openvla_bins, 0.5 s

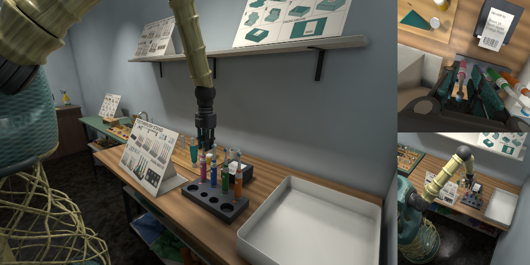R 32 56 833, 2 95 32, 71 21 -67, 26. Base. Camera 1335, -2 -95 -32

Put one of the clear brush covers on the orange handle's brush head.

150 112 185 128 128 128 94 128 128 128
